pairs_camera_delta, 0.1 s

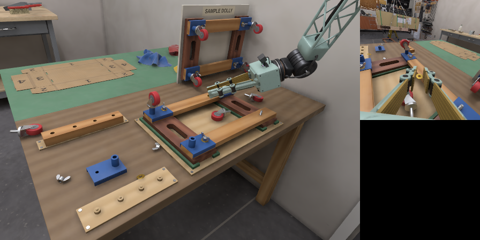R 136 -116 899, -94 29 17, -1 -55 84, 21. Base. Camera 1297, 7 -84 -54

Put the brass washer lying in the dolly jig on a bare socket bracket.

position x=+16 y=-18 z=+30 rotation rx=-0.9 ry=+13.7 rz=+8.3 grip=-4 | base forward=+0 left=+0 turn_left=+0.0
